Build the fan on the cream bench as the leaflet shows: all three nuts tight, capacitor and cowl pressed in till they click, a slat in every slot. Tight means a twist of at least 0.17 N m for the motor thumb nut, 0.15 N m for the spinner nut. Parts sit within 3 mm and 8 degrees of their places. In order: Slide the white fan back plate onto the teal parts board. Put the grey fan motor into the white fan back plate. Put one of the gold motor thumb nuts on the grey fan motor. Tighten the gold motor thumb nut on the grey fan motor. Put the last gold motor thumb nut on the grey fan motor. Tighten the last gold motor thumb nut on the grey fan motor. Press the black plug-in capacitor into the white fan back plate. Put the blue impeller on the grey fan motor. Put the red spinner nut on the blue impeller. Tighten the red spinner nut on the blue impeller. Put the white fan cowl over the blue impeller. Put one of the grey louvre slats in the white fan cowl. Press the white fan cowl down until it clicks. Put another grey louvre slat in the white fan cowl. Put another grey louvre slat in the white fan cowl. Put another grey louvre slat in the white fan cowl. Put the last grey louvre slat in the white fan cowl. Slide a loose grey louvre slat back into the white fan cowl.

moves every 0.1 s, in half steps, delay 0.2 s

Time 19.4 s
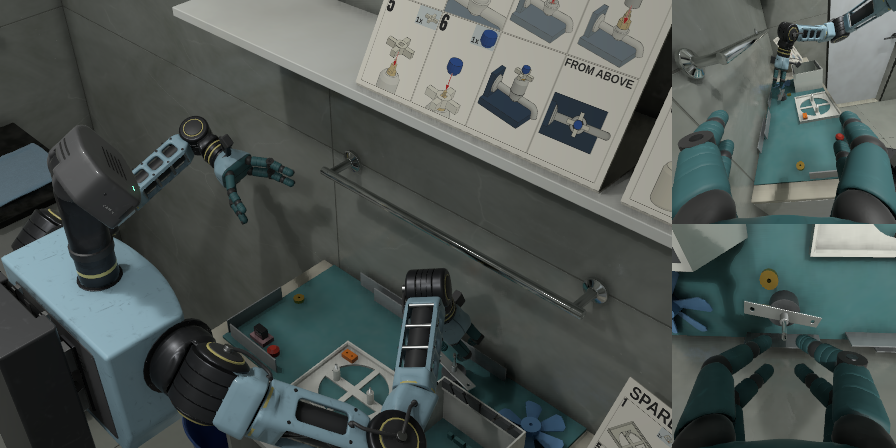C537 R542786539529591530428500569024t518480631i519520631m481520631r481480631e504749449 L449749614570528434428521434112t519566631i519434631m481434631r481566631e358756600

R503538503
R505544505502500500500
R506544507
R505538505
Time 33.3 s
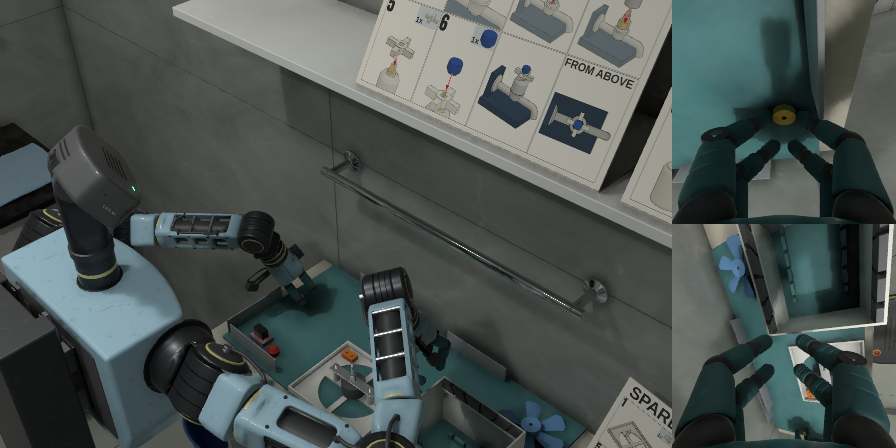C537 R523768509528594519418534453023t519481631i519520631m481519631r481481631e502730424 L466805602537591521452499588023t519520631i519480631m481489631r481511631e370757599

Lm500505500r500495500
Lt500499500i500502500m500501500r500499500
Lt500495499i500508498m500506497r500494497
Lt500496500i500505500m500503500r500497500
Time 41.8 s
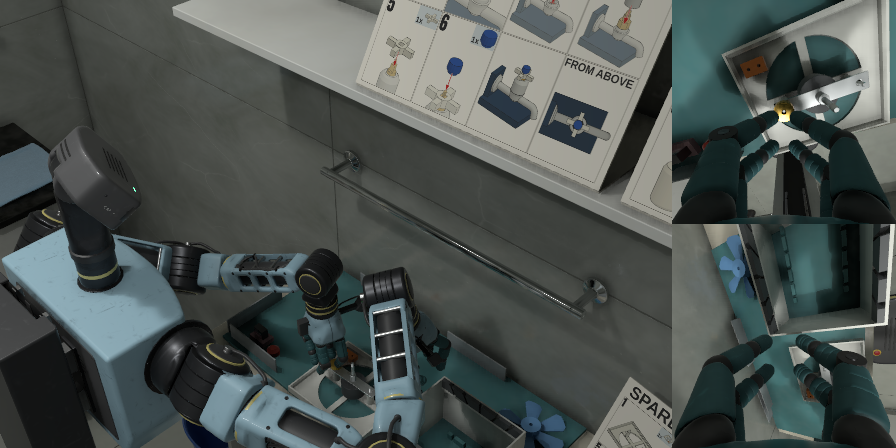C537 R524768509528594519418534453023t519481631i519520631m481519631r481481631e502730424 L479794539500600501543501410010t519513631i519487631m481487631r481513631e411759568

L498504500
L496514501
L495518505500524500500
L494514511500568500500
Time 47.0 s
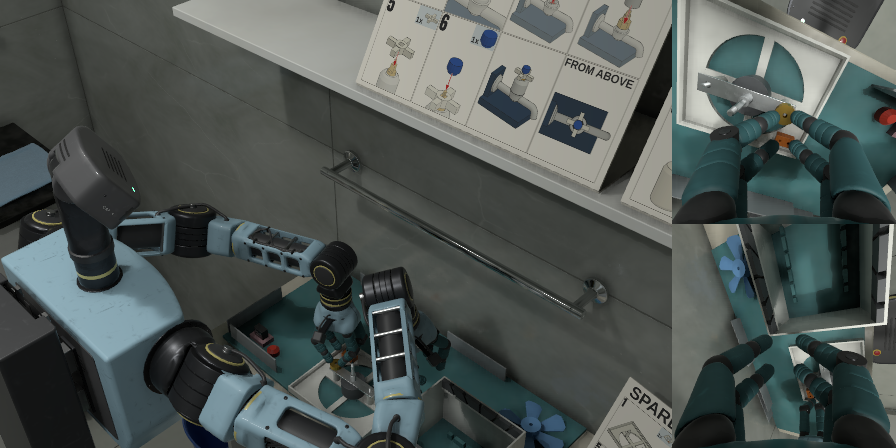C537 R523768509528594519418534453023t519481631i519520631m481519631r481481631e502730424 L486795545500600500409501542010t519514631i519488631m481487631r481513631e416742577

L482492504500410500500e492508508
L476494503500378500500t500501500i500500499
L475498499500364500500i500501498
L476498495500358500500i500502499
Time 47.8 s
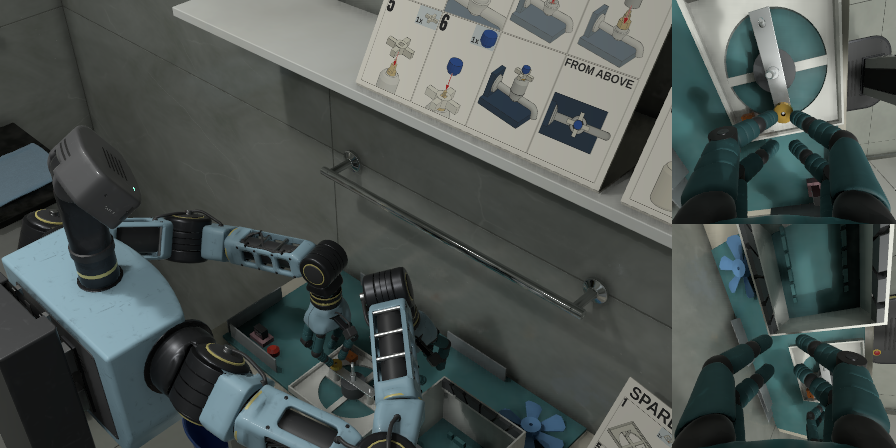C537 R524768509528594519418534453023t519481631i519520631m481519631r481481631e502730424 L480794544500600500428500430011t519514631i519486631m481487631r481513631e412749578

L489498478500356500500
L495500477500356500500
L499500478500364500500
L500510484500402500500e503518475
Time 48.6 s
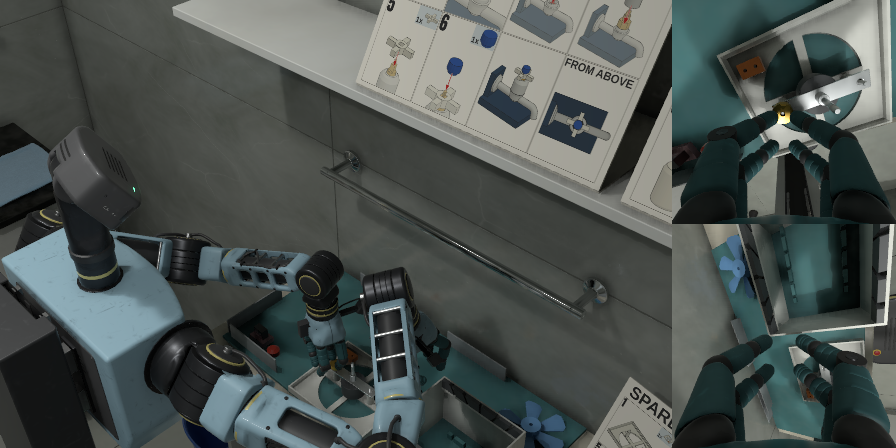C537 R523768509528594519418534453023t519481631i519520631m481519631r481481631e502730424 L479796539500600500537500407011t519514631i519487630m481487631r481513631e412756572

L501508522500640500500i500499502
L505508521500646500500
L509508521500648502500e507464523
L512508518500648502500i500499502
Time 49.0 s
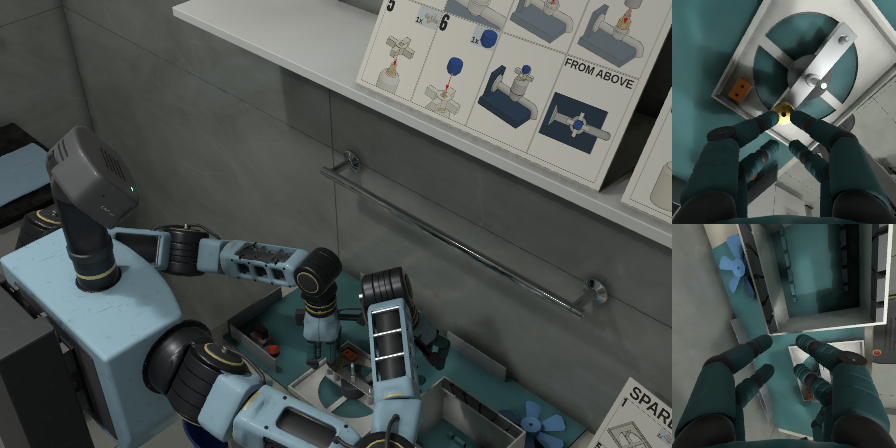C537 R523768509528594519419534453023t519481631i519520631m481519631r481481631e502730424 L479796542501600500468501405011t519514631i519487630m481487631r481513631e411752576

L516508515500646502500
L517508511498646502500i500498502
L520508506500648502500t499499500
L520508500500648502500
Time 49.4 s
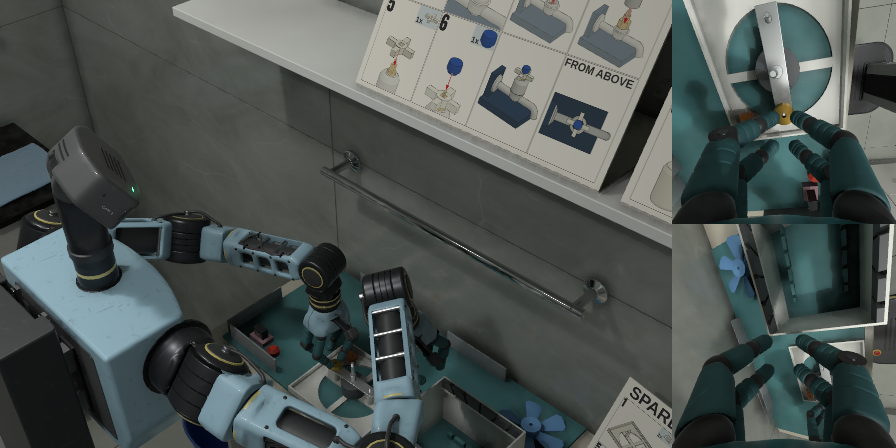C537 R523768509528594519418534453023t519481631i519520631m481519631r481481631e502730424 L482796545501600500409501459010t519514631i519488630m481487631r481513631e413747579

L518506498500640502500i500497503
L512498497500602502500t500499500i500496503
L503492497502550500500
L492492500502480500500t501499500i500495502e499494504
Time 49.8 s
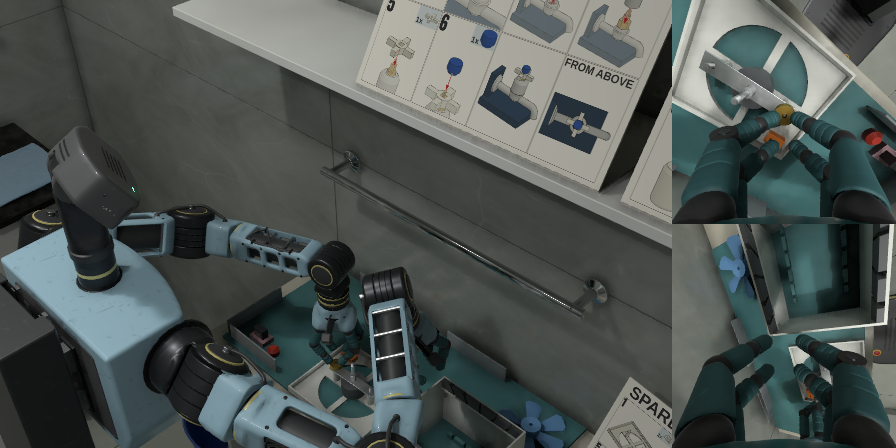C537 R523768509528594519418534453023t519481631i519520631m481519631r481481631e502730424 L485795545500600499405500532009t518514631i519488631m481487631r481513631e416743577

L484492502500420500500t501500500e492506508
L478494503500380500500i500499500e488514509
L475496499500364500500i500502499e487522505
L474500495500358500500i500502498e486528501
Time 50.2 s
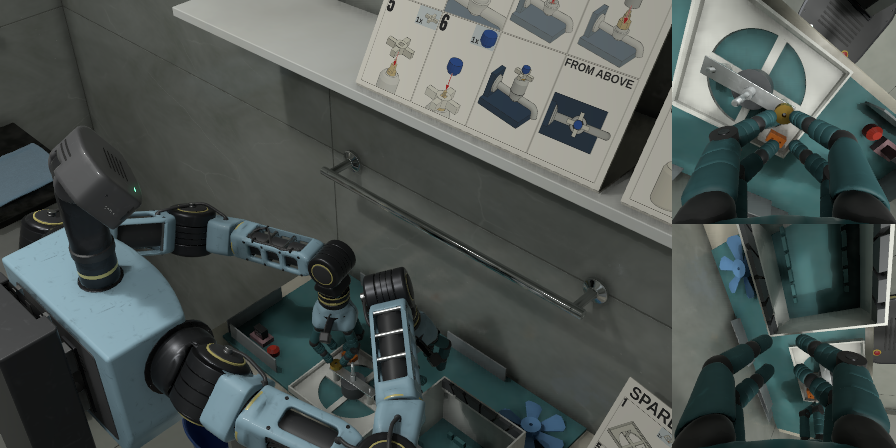C537 R524768509528594519418534453023t519481631i519520631m481519631r481481631e502730424 L484794545500600500400500505013t519513631i519484633m481487631r481513631e415743578

L477500491500356500500e487528497
L479500486500354500500
L482498483500354500500
L485498481500356500500
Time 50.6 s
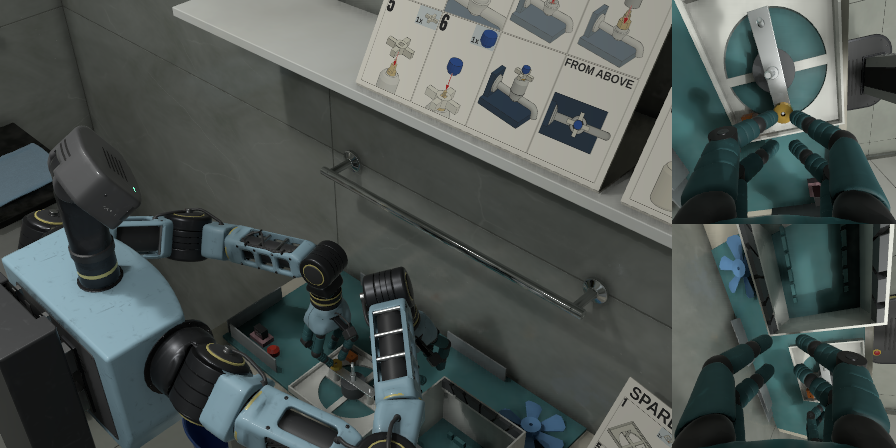C537 R524768509528594519418534453023t519481631i519520631m481519631r481481631e502730424 L480794544500600500428500431011t519513631i519486631m481487631r481513631e412748578

L489500478500356500500
L495500477500356500500e502528471
L499502478500362500500
L500508484500400500500
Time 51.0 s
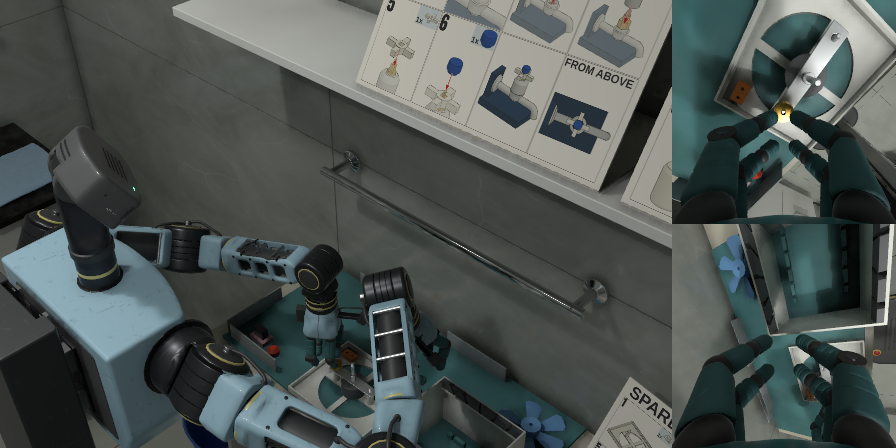C537 R523768509528594519418534453023t519481631i519520631m481519631r481481631e502730424 L479794541500600500501500400011t519513631i519486631m481487631r481513631e412753575

L498516492500452500500
L495516503500524500500
L493510514500584500500
L497508521500622500500i500500501
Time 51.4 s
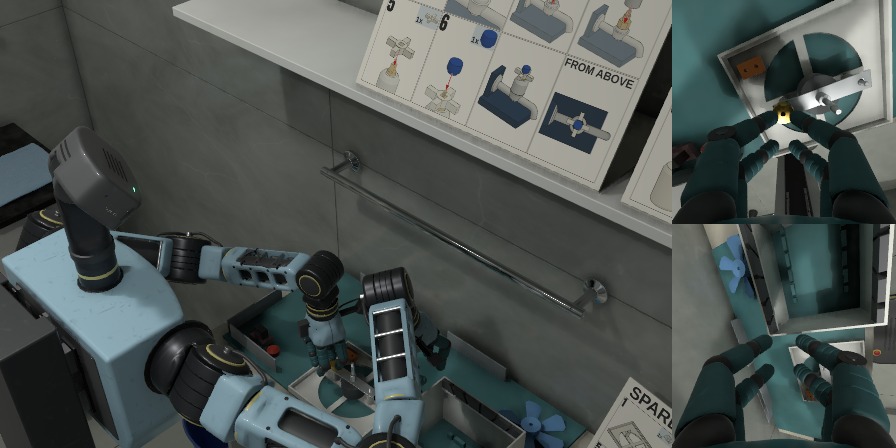C537 R523768509528594519418534453023t519481631i519520631m481519631r481481631e502731424 L479796539500600500537500407011t519513631i519487630m481487631r481513631e412756572

L501508522500640500500e501468531
L505508523500646500500
L509508521498646502500
L512508518498646502500t499501500i500500502
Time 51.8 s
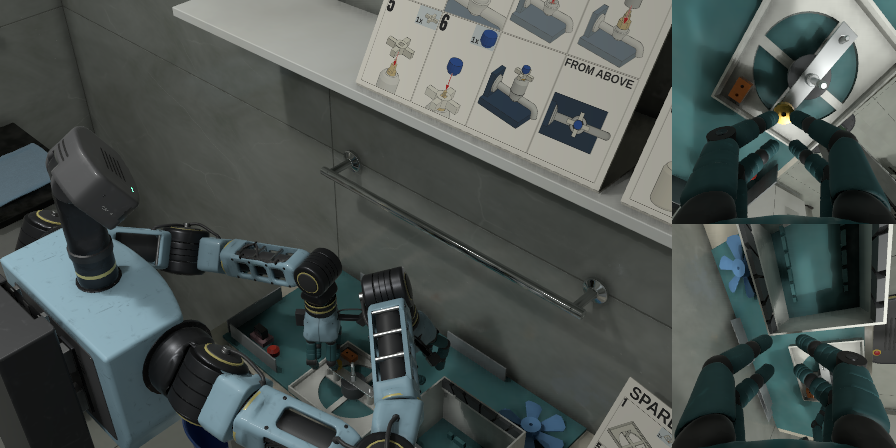C537 R523768509528594519419534453023t519481631i519520631m481519631r481481631e502730424 L479796542501600501468501405011t519513631i519487630m481487631r481513631e411751577

L516508515500648502500
L519508510500648502500i500499502
L519508504500648502500
L518508500500648502500i500498502e519470494
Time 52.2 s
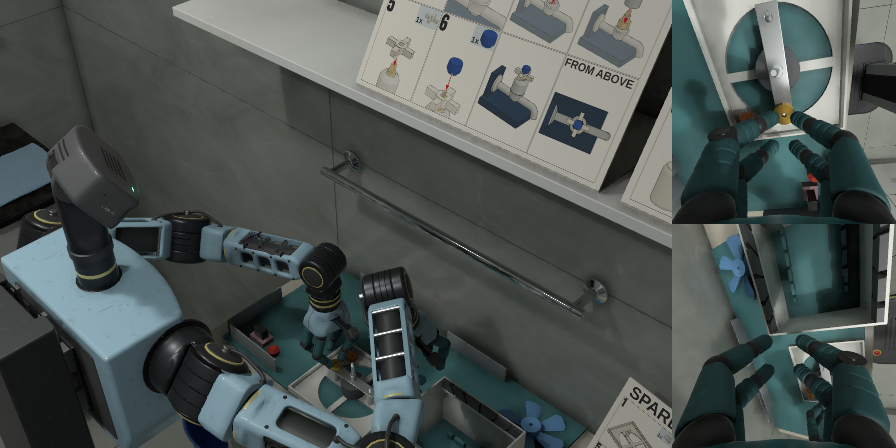C537 R523768509528594519418534453023t519481631i519520631m481519631r481481631e502730424 L482796545501600500409501459011t518514631i519488630m481487631r481513631e413746579

L518508496500640502500t501499500e517470492
L511508495500602500500
L505508497500558500500i500497503
hold
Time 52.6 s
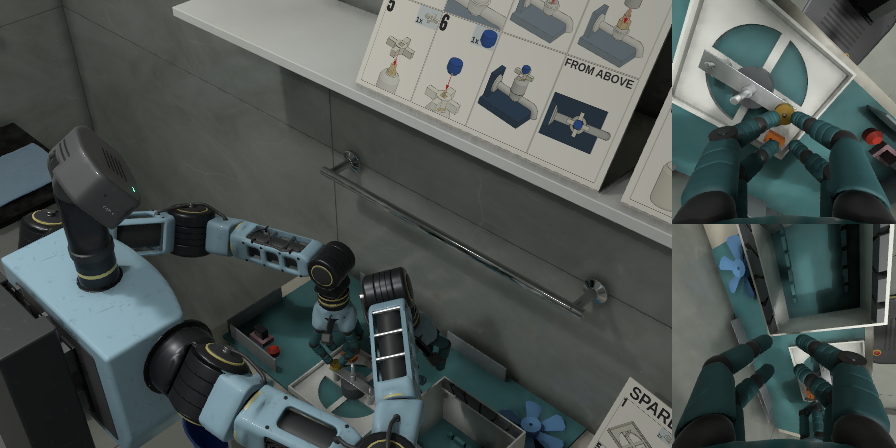C537 R524768509528594519418534453023t519481631i519520631m481519631r481481631e502730424 L485796545500600500405500532010t518514631i519488630m481487631r481513631e416742578

hold
Lt501498500i500496502
Li500495502
L496504499
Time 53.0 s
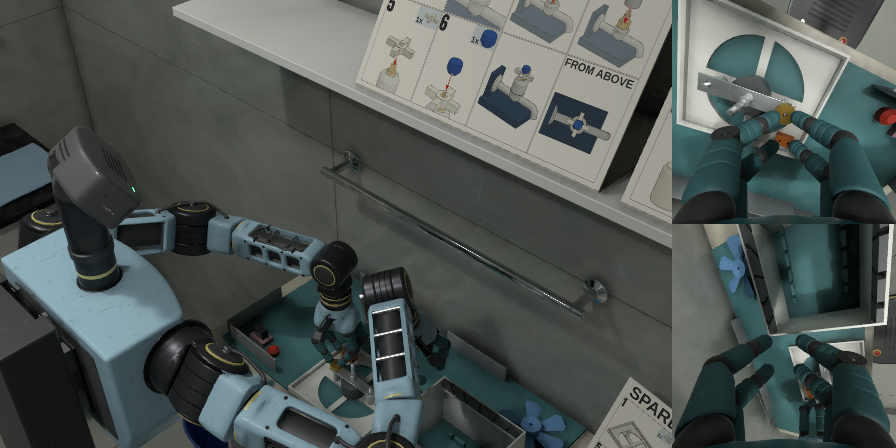C537 R523768509528594519418534453023t519481631i519520631m481519631r481481631e502730424 L486795545500600499409501542009t519513631i519488631m481487631r481513631e416741578

L496496499502500502500i500494502
L492492500502474502500
L486492501500432500500t500500499
L478494503500392500500t499501500i500499500
L474496502500370500500i500502498
L475498497500360500500i500503498
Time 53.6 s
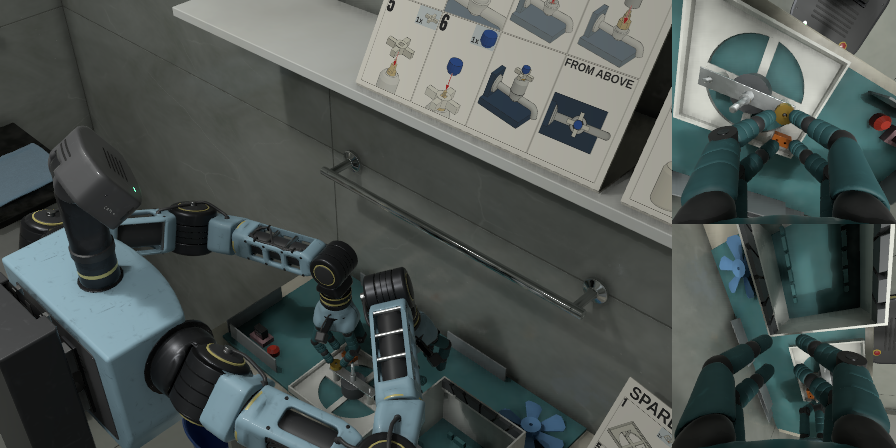C537 R524768509528594519418534453023t519481631i519520631m481519631r481481631e502730424 L485795545500600500402500522013t519513631i519483633m481487631r481513631e415743578

L476500493500356500500e488524501
L479500488500356500500
L482498483500356500500
L484498481500356500500
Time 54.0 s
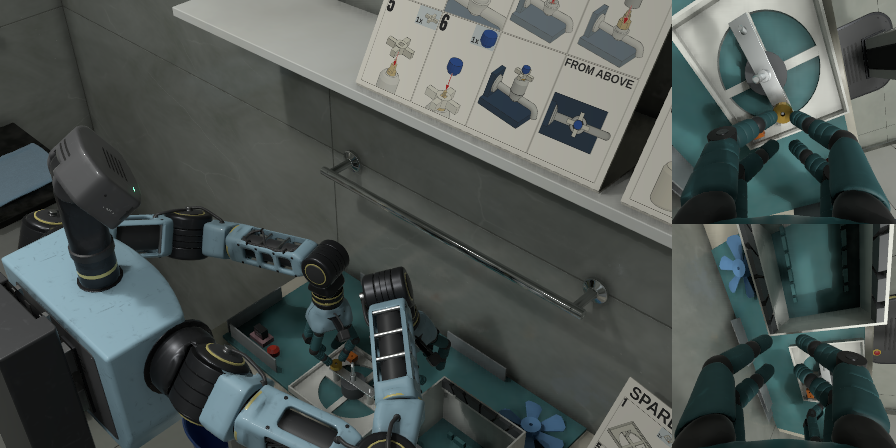C537 R523768509528594519418534453023t519481631i519520631m481519631r481481631e502730424 L481794544500600500415500447012t518513631i519486631m481487631r481513631e413747579

L487498478500356500500
L493500479500356500500
L497500478500356500500e503526469
L500506482500380500500
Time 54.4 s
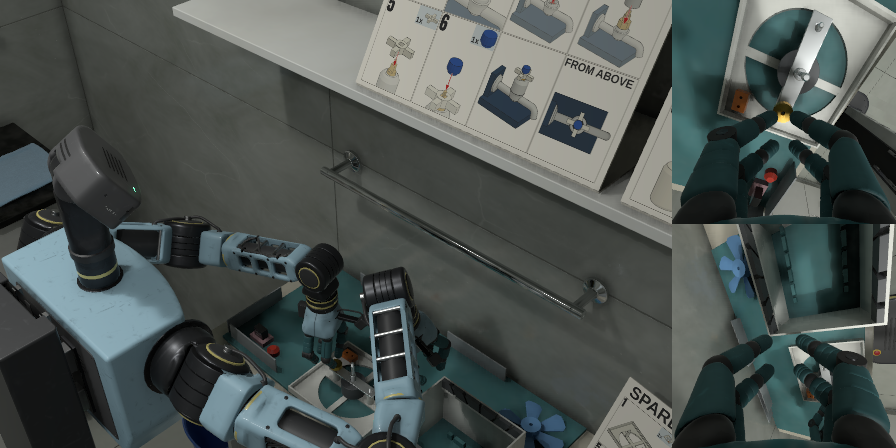C537 R523768509528594519418534453023t519481631i519520631m481519631r481481631e502730424 L479794541500600500481500402011t518513631i519486631m481487631r481513631e412752575

L499514488500424500500
L498516498500488500500
L494512510500556500500
L493508516500606500500
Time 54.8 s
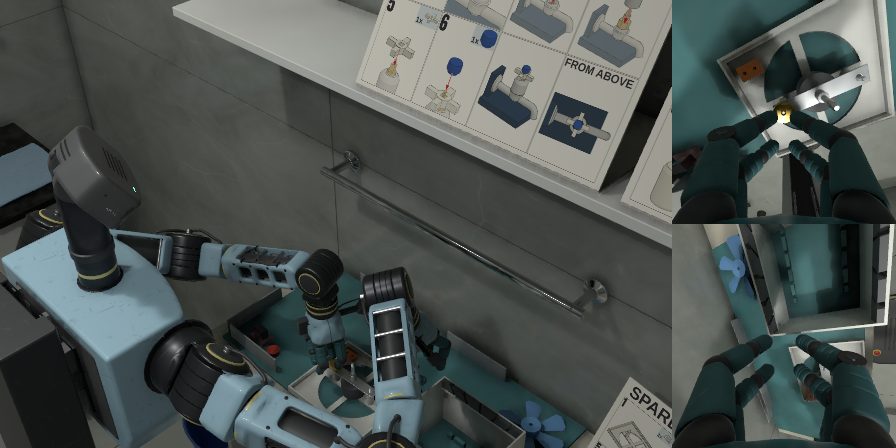C537 R524768509528594519418534453023t519481631i519520631m481519631r481481631e502730424 L479796539500600500541500409011t518513631i519486631m481487631r481513631e412755572

L497506521500632500500
L501506522500644500500i500501501e503468530
L507506521500646500500e506464525
L511506520500648502500
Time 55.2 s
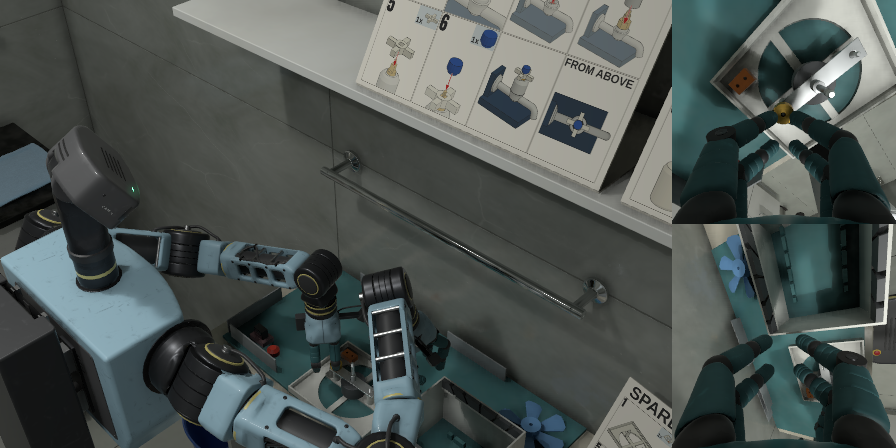C537 R523768509528594519418534453023t519481631i519520631m481519631r481481631e502730424 L479796541501600500488500401011t518513631i519486630m481487631r481513631e411752576

L514506517500648502500
L517506513500648502500
L518506508500648502500
L519506502500648502500
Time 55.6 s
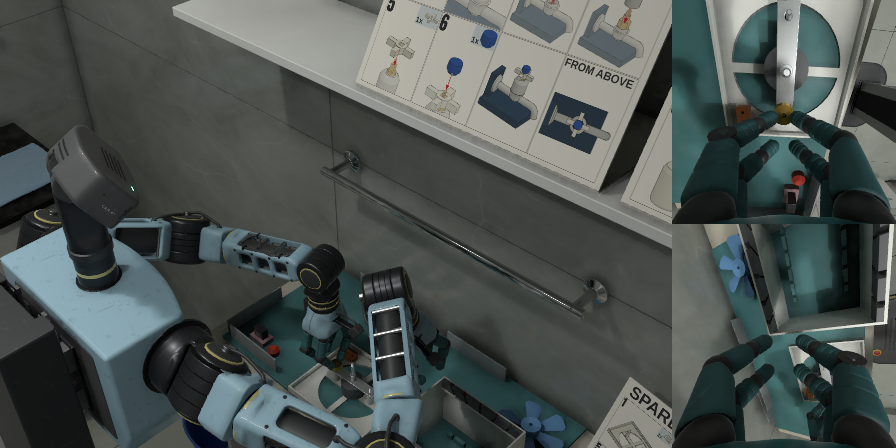C537 R523768509528594519418534453023t519481631i519520631m481519631r481481631e502730424 L481796545501600500419501441011t518514631i519487631m481487631r481513631e413746579

L520506498500648502500t501500500i500500501
L516502497500622500500
L509494496500578500500
L497490497500514500500e504488501
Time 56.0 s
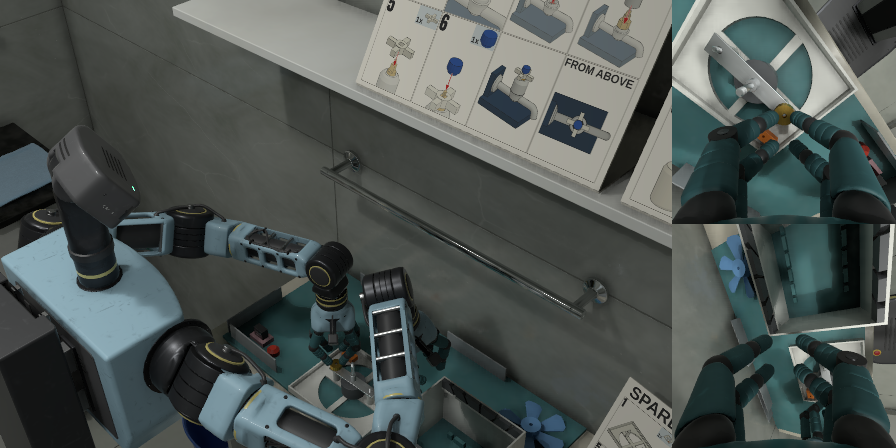C537 R523768509528594519418534453023t519481631i519520631m481519631r481481631e502730424 L485796545500600500402500519011t519514631i519487631m481487631r481513631e416742578

L488490501500448500500i500499501e497498507
L480492504500398500500e490508510
L476496501500370500500t499500500i500500499
L475498497500360500500i500500499
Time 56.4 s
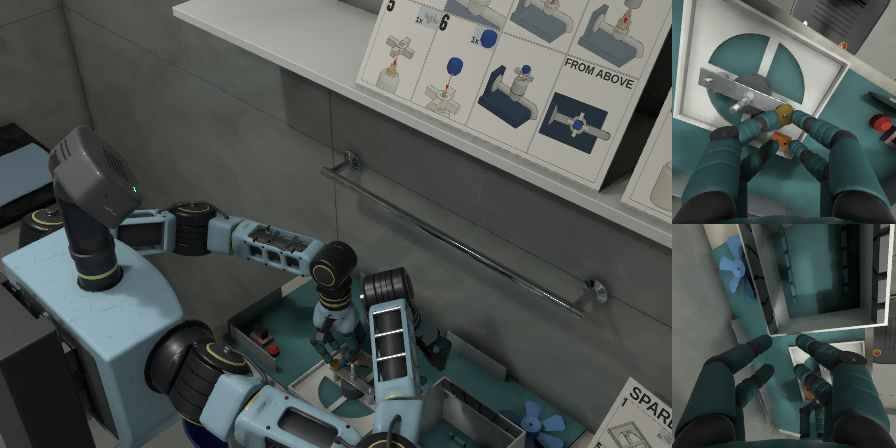C537 R524768509528594519418534453023t519481631i519520631m481519631r481481631e502730424 L485795545500600500403500523011t519514631i519486632m481487631r481513631e415742578

L474500493500356500500
L477500489500356500500
L480500484500354500500e492530490
L485500481500354500500e497526484
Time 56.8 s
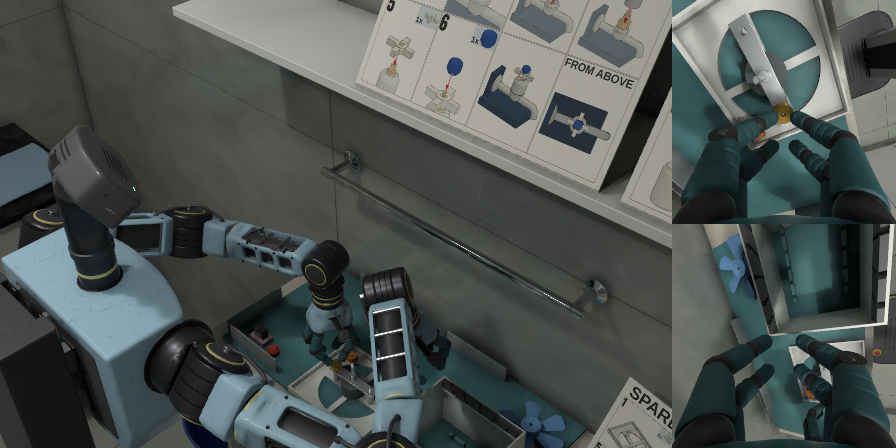C537 R523768509528594519418534453023t519481631i519520631m481519631r481481631e502730424 L481795544500600500415500447011t518514631i519486631m481487631r481513631e412747579

L489498480500354500500
L493498479500356500500
L497500478500356500500
L498504482500380500500
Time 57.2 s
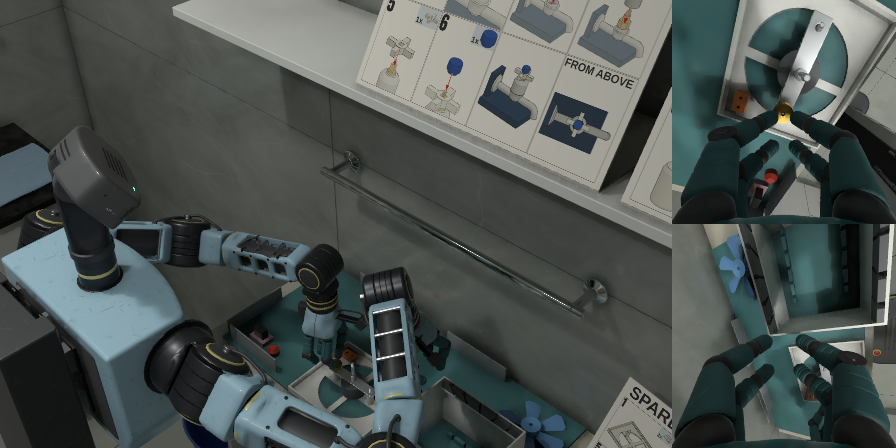C537 R524768509528594519418534453023t519481631i519520631m481519631r481481631e502730424 L479794541500600500481500402011t518514631i519486631m481487631r481513631e412752576

L499512488500424500500
L498516498500488500500
L495512507500556500500e499488515
L495508515500606500500e500476527
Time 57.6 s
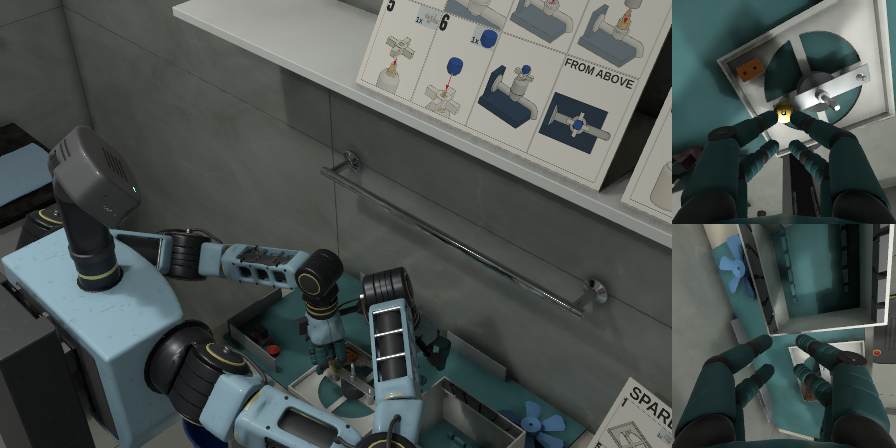C537 R524768509528594519418534453023t519481631i519520631m481519631r481481631e502730424 L479796539500600500541500409011t518514631i519486631m481487631r481513631e412755572

L497508521500632500500i500500501e501470531
L503508524500642500500
L507508521500646500500t501500500
L511506520498648502500
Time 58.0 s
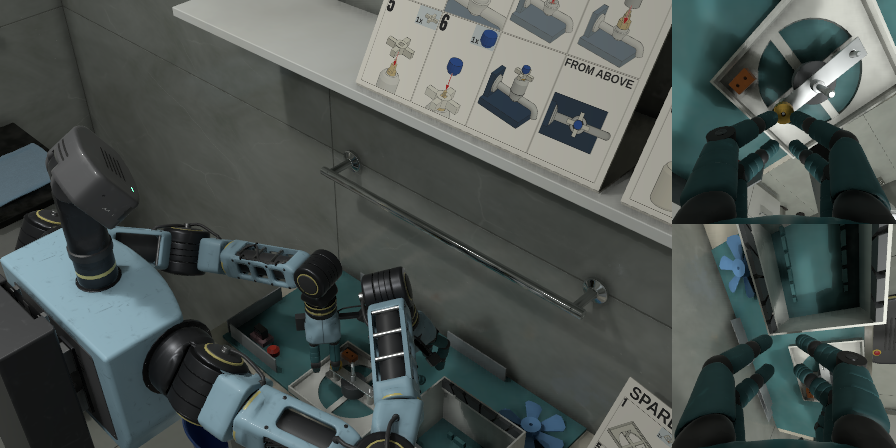C537 R523768509528594519419534453023t519481631i519520631m481519631r481481631e502730424 L479796541501600501488501401011t518514631i519486630m481487631r481513631e412751577

L514506515498648502500t501499500i500500502
L517506513500648502500
L518508506500648502500t500499500
L519508502500648502500e519470494
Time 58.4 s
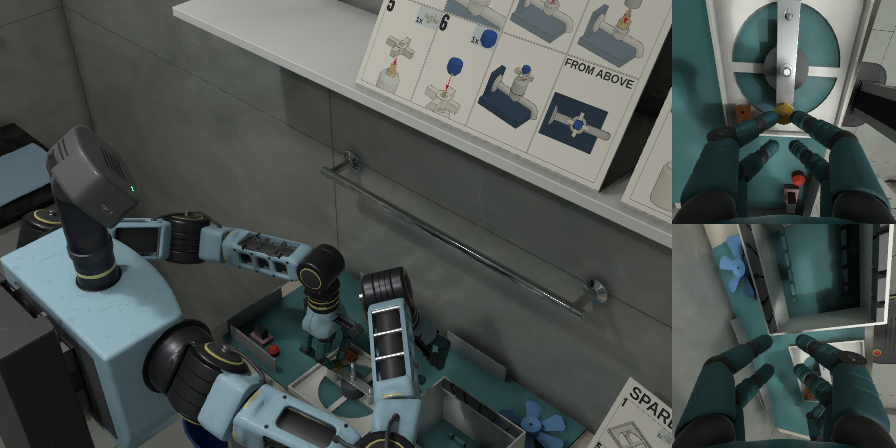C537 R523768509528594519418534453023t519481631i519520631m481519631r481481631e502730424 L481796545500600500419500441011t519514631i519487631m481487631r481513631e413746579

L520508498500648502500e519468492
L516508497500622500500
L509508496500580500500i500499502
L502508498i500498502
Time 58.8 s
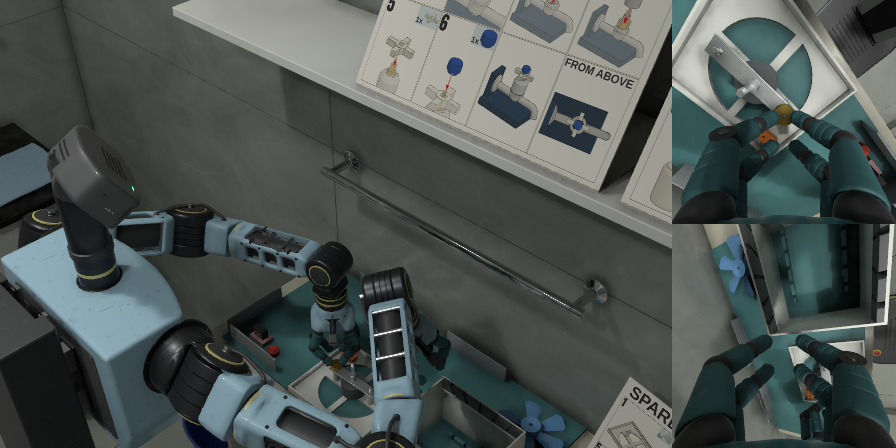C537 R523768509528594519418534453023t519481631i519520631m481519631r481481631e502730424 L485796545500600500402500519010t519514631i519488631m481487631r481513631e416741578

hold
hold
Li500497501
L496506501
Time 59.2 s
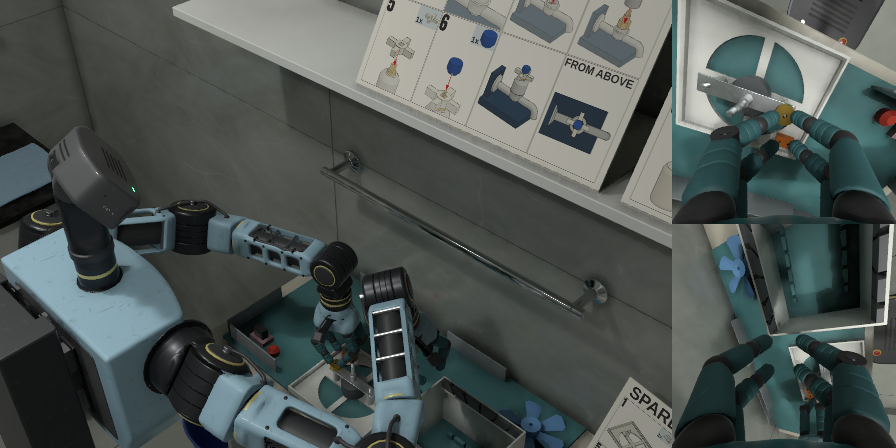C537 R523768509528594519418534453023t519481631i519520631m481519631r481481631e502730424 L486796545500600499409501542010t519514631i519488631m481487631r481513631e416741578

L496500501502500502500t499498499i500496501
L494492501502492500500
L490490502502454500500
L482492504500410500500
L478494501500378500500t501501501i500501500
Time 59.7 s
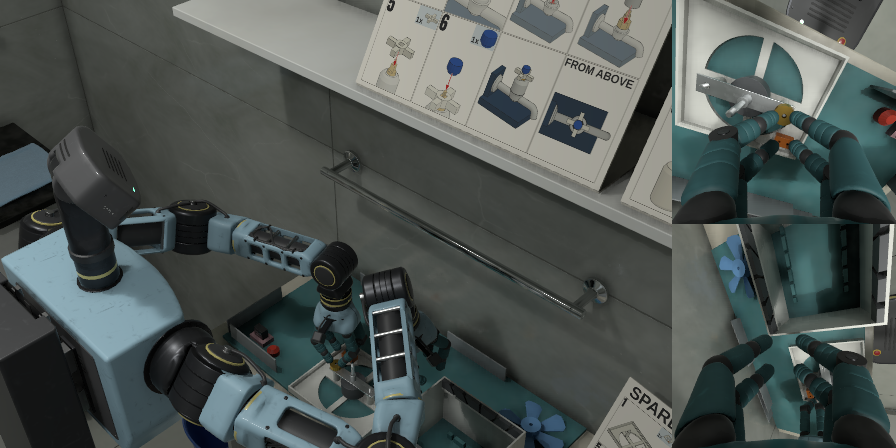C537 R524768509528594519418534453023t519481631i519520631m481519631r481481631e502730424 L485795545500600500408500539011t518513630i519486632m481487631r481513631e416741578

L473498500500364500500i500502499
L476498495500358500500e488524503
L477500491500356500500e489524498
L480500486500356500500e492524493
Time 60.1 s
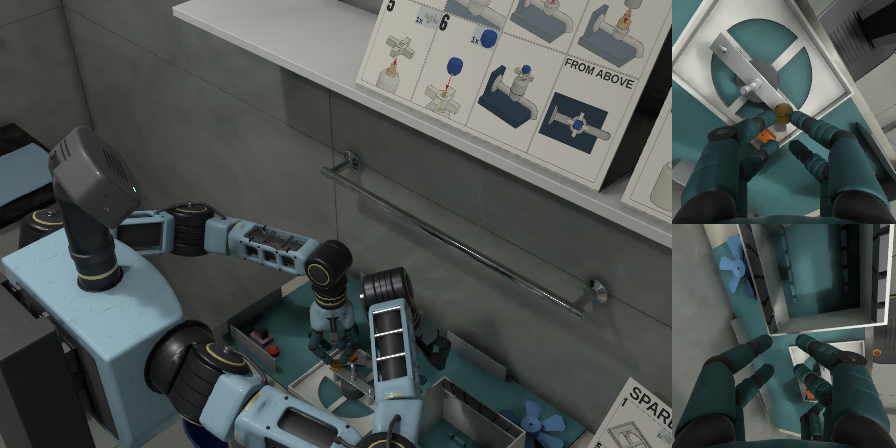C537 R523768509528594519418534453023t519481631i519520631m481519631r481481631e502730424 L482795545500600500403500475012t519513631i519486632m481487631r481513631e413745579

L482500483500356500500
L485500481500356500500
L489498478500356500500
L495498477500356500500
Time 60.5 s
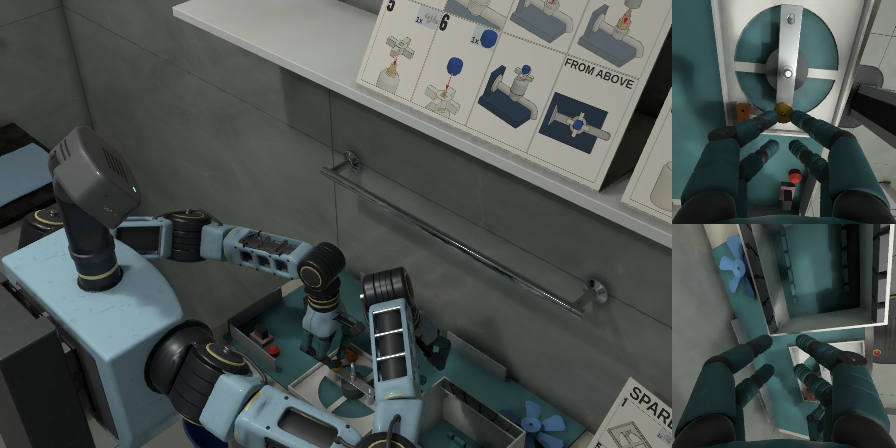C537 R524768509528594519418534453023t519481631i519520631m481519631r481481631e502730424 L480795543500600500452500412011t519513631i519486631m481487631r481513631e412749578

L499500478500364500500e503526469
L498510484500400500500e503518477
L498516492500452500500
L495516505500524500500
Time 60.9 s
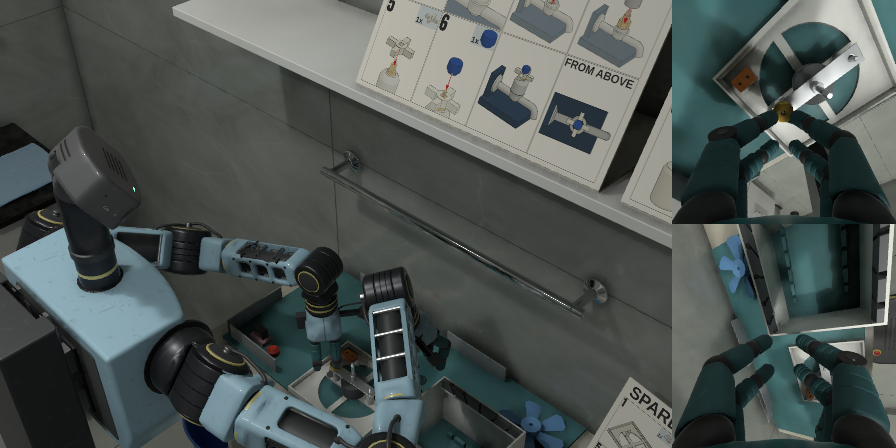C537 R524768509528594519418534453023t519481631i519520631m481519631r481481631e502730424 L479795539500600500529500404011t519513631i519486631m481487631r481513631e412754573

L495510513500582500500
L497508521500622500500
L501508522500640500500
L505508521500646500500
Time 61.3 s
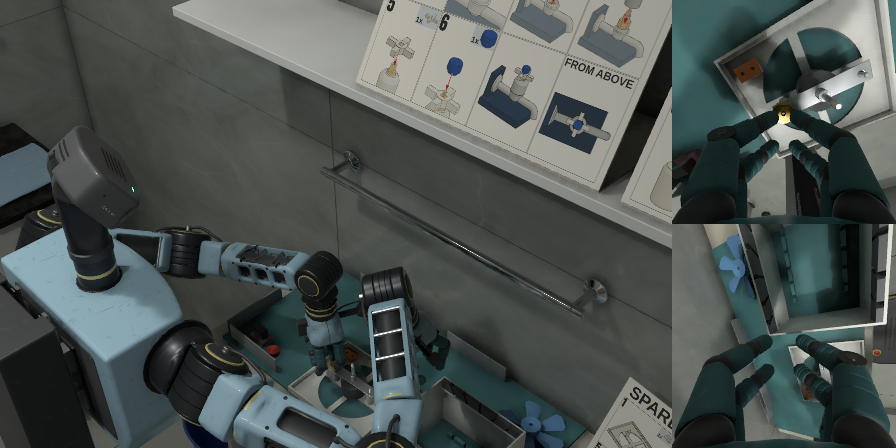C537 R523768509528594519419534453023t519481631i519520631m481519631r481481631e502730424 L479796540500600500517500401011t519514631i519487630m481487631r481513631e412753575

L509508521498646500500i500499502e507466521
L512508518498648502500t499500499
L516508515500648502500
L519508510500648502500
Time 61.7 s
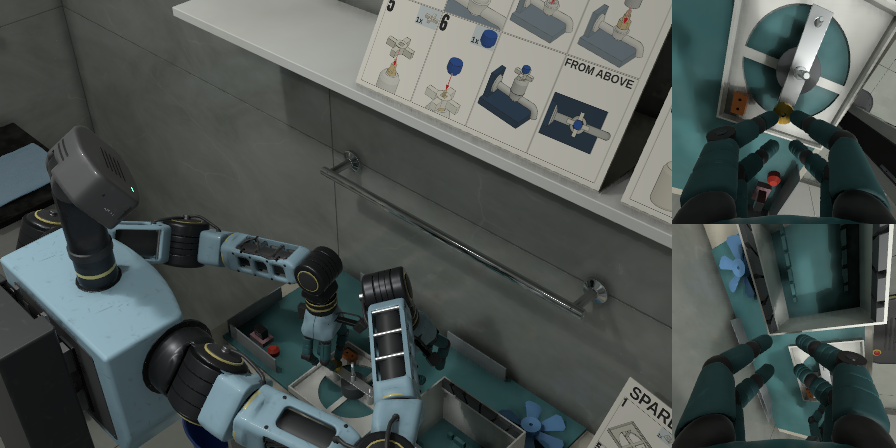C537 R523768509528594519419534453023t519481631i519520631m481519631r481481631e502730424 L480796543501600500441501419011t519514631i519487630m481487631r481513631e412747579

L520508506500648502500
L520508500500648502500
L518506496500640502500i500497503
L511498495500602502500t501499501
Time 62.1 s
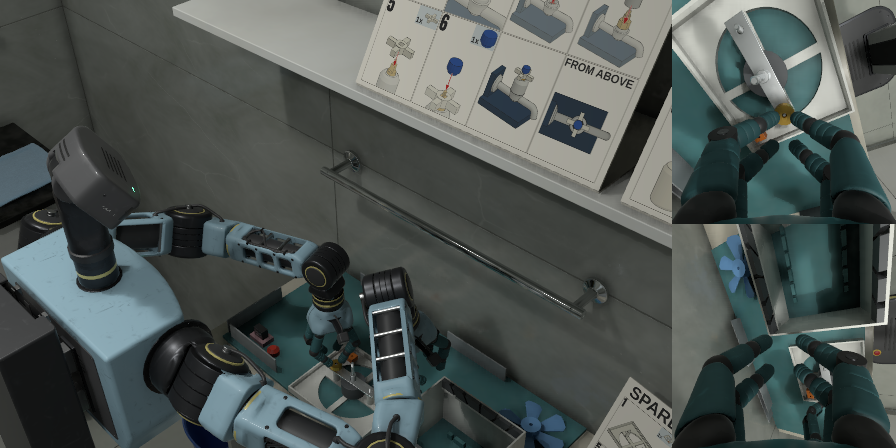C537 R523768509528594519418534453023t519481631i519520631m481519631r481481631e502730424 L483796545501600500401501489010t518514631i519488630m481487631r481513631e415743579

L503490497502550500500
L492490500500478500500i500496502e499494504
L484492503500420500500e492502510
L476496503500380500500i500500499
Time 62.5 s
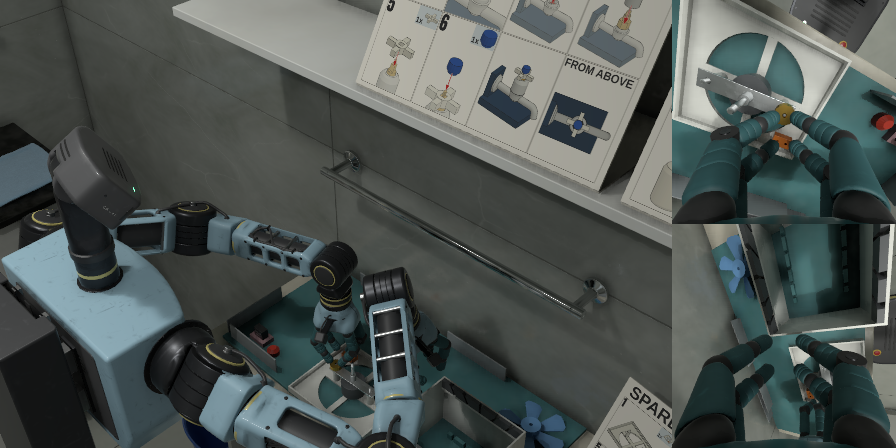C537 R524768509528594519418534453023t519481631i519520631m481519631r481481631e502731424 L486795545500600500408500538011t519513631i519487632m481487631r481513631e416741578

L475498499500364500500
L474498495500358500500
L477498491500356500500i500501499
L480500486500356500500e492526493
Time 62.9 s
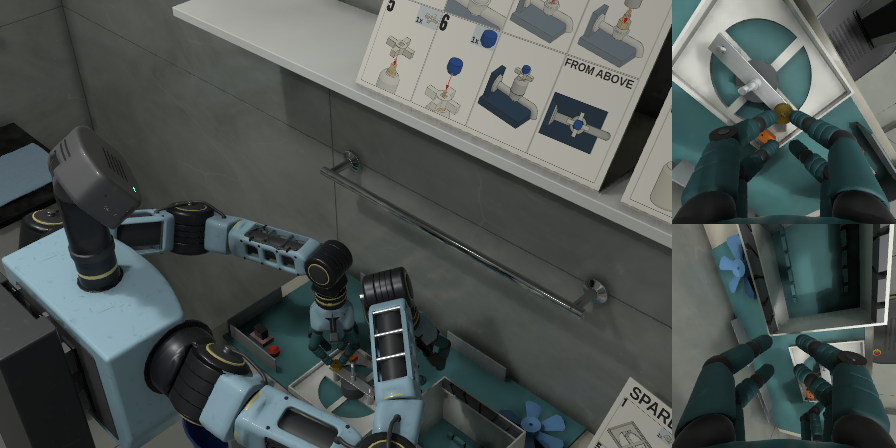C537 R523768509528594519418534453023t519481631i519520631m481519631r481481631e502730424 L482795545500600500403500475011t519513631i519486632m481487631r481513631e413744580

L482500483500354500500
L485500481500354500500
L489500478500356500500
L495500477500356500500
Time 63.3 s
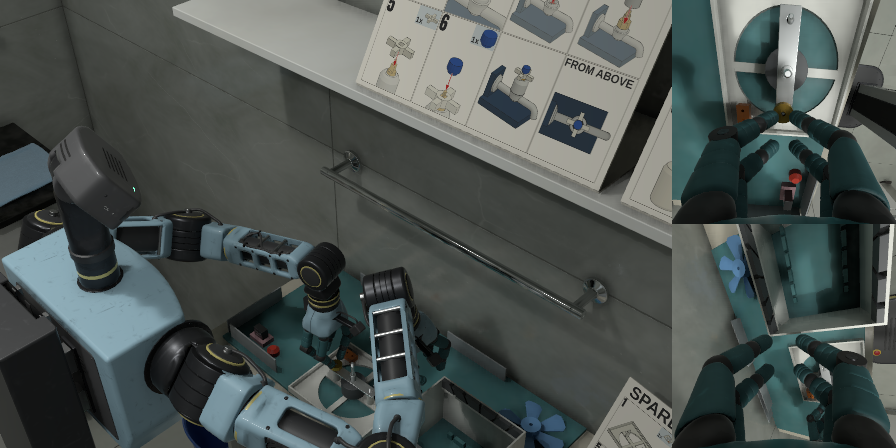C537 R524768509528594519418534453023t519481631i519520631m481519631r481481631e502731424 L480795543500600500452500412010t519513631i519487631m481487631r481513631e412749578

L499500478500364500500t500501500e504524471
L501508485500400500500
L498516492500452500500
L495516503500524500500
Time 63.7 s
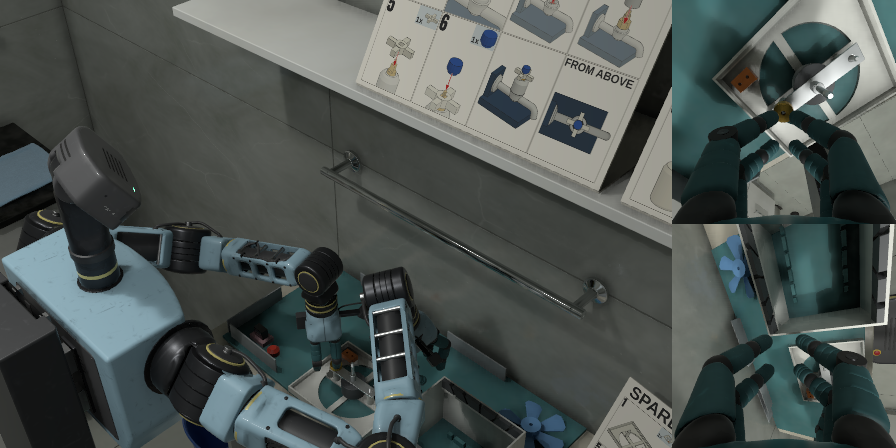C537 R524768509528594519418534453023t519481631i519520631m481519631r481481631e502731424 L479795539500600500529500404011t519513631i519487631m481487631r481513631e412753574

L493510514500582500500
L496508519500622500500i500499501
L499508523500640500500
L505508521500646500500t500499499e503468524
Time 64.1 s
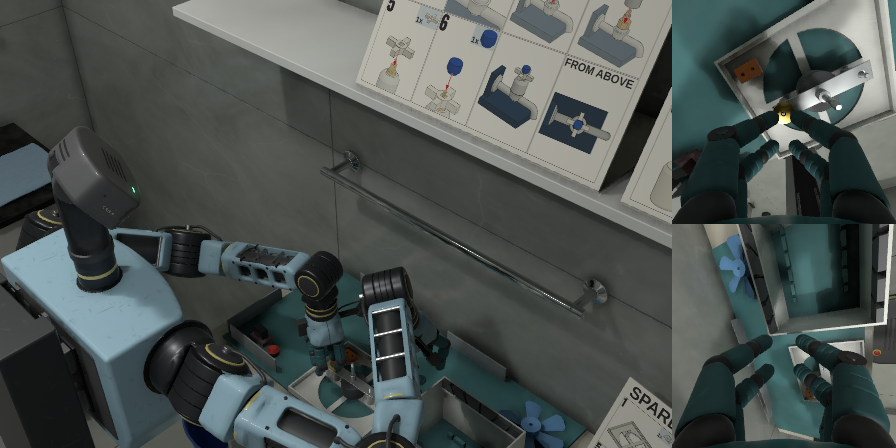C537 R523768509528594519419534453023t519481631i519520631m481519631r481481631e502731424 L479796540500600500517500401011t519514631i519487630m481487631r481513631e412752575

L509508521500646502500e506466519
L512506518500646502500i500499502e511466512
L516506515498648502500e511470506
L519508510498648502500e514472499
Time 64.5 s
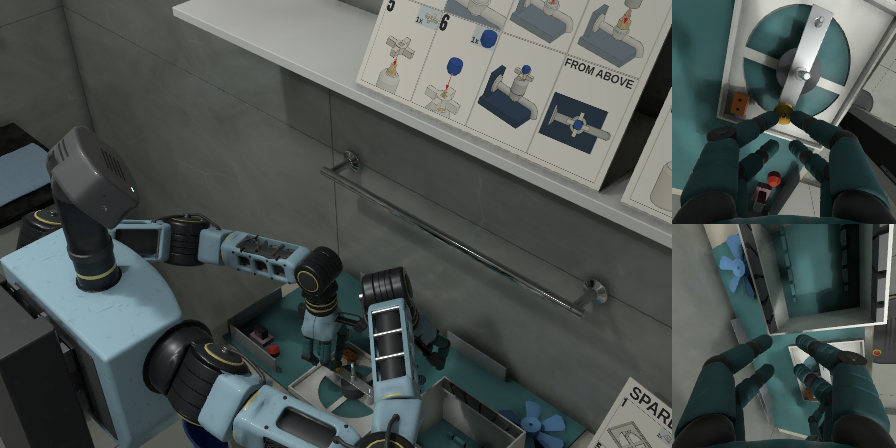C537 R523768509528594519418534453023t519481631i519520631m481519631r481481631e502731424 L480796543501600501441501419010t519514631i519487630m481487631r481513631e412747579

L520508506500648502500i500498502e517472494
L518508500500648502500
L518508496500640502500t499500501
L511508495500602500500i500496503
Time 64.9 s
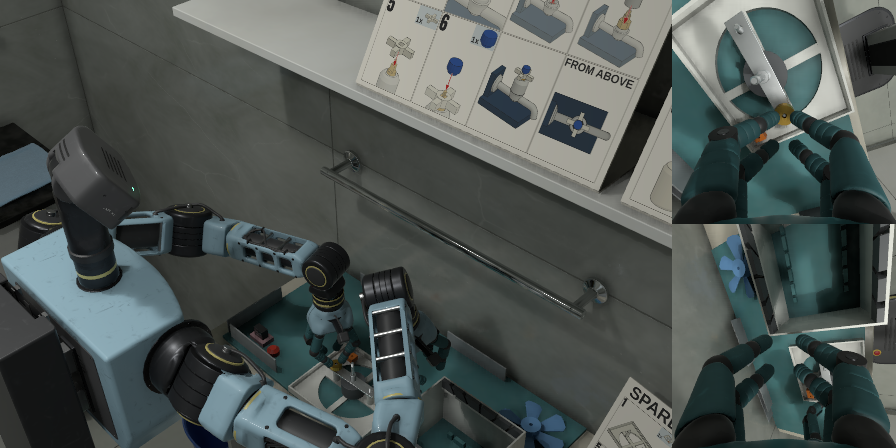C537 R523768509528594519418534453023t519481631i519520631m481519631r481481631e502731424 L483796545501600500401500488010t519514631i519488630m481487631r481513631e415742579

L505508497502558500500
hold
Lt500499500
Li500495502
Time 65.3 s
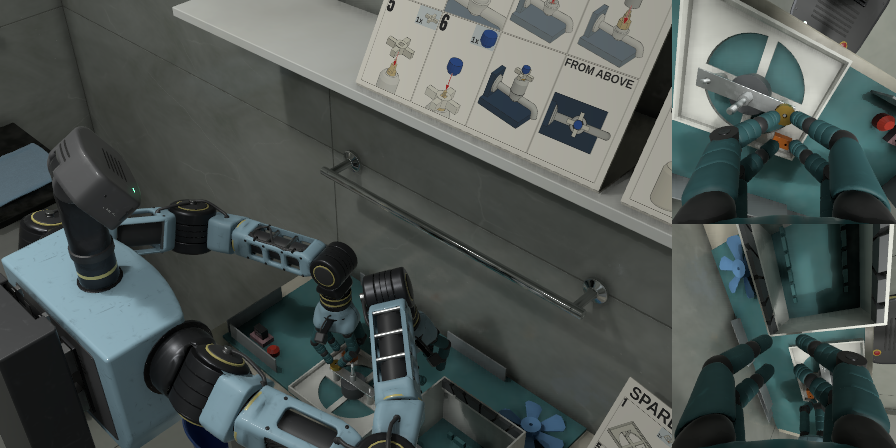C537 R523768509528594519418534453023t519481631i519520631m481519631r481481631e502731424 L486796545500600499408500540009t518514631i519488631m481487631r481513631e416740578

Lt501499500i500494502
L496504501
L496494499500500500500
L492490500500474500500i500494503
L486490501500432500500i500494502
